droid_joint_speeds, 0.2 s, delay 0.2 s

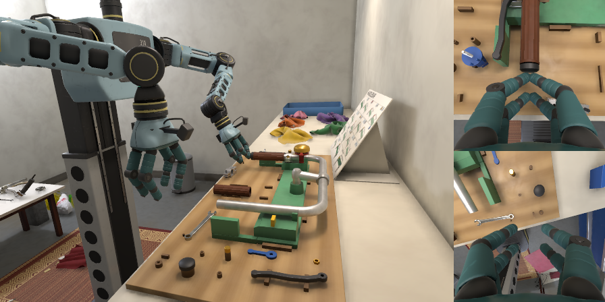R joints 92 85 -106 114 -96 77 -44, 394 -383 163, 0 0 -100, -28 -96 0, 36, tips 19 -26 131, 19 26 131, -19 26 131, -19 -26 131. L joints 77 46 -120 123 25 -66 -169, 421 149 61, 50 0 -87, 0 -100 0, 0, tips 18 7 131, 19 -5 132, -19 -5 131, -19 7 131. Torso joints 750. Base. Camera 679 -823 364, -30 92 -26, 95 30 -6

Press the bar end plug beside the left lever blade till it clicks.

[0.00, -0.02, 0.00, -0.02, 0.01, 0.00, 0.00, 0.68, 0.000, 0.000, 0.000, 0.000, 0.000, 0.000, 0.000, 0.000, 0.000, 0.000, 0.000, 0.000, 0.01, -0.02, 0.02, -0.07, 0.05, 0.04, -0.04, 1.00, 0.000, -0.022, -0.012, 0.000, 0.036, -0.022, 0.000, 0.039, -0.018, 0.000, -0.037, -0.021, 0.000, 0.000, 0.000, 0.00]
